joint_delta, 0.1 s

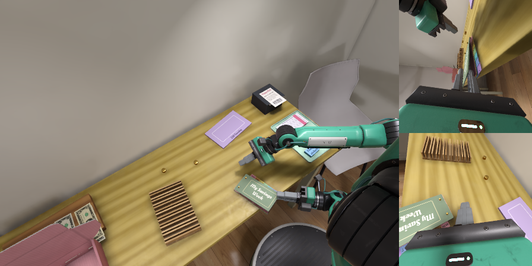R joints 13 16 -51 90 -140 38 -48, 490 70 73, 33 70 -64, 94 -18 29, 0. L joints -14 -8 -51 65 -98 -96 -155, 305 38 33, 74 66 -12, -11 -5 -99, 12. Torso joints 845. Base. Camera 134 478 983, 52 -31 -80, -59 -81 -6

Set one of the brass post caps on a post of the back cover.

L470515489547487490481500
